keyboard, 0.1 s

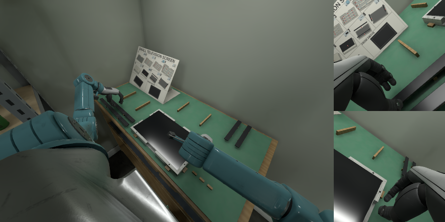R 125 469 253, -9 99 10, 76 1 65, 4, tips 15 33 124, 16 60 125, 6 44 74. L -318 496 598, 3 100 2, -71 3 -70, 29, tips 15 -24 124, 24 -68 126, 6 -68 125. Base. Head 45 43. Camera 555, 0 69 73, 100 0 0

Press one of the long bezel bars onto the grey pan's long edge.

L> x2 thumb 0 2 0 middle 0 -2 0
